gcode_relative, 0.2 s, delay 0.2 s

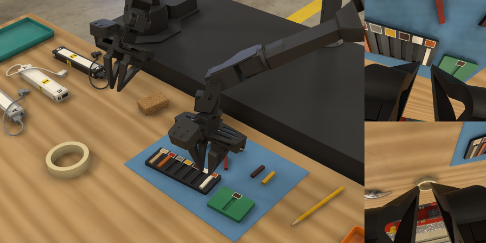R 401 -193 122, 58 8 -81, -11 99 2, 20. L 417 105 50, 24 3 -97, -13 99 0, 19. Camera 952 643 790, -52 -58 -63, -70 71 -7

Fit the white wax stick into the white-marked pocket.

T1 G91 G1 X-0.7 Y-0.7 Z0.2 A-0.1 B0.0 C0.2 S19.9
T2 G91 G1 X1.1 Y1.0 Z-0.9 A0.0 B0.0 C0.0 S19.4
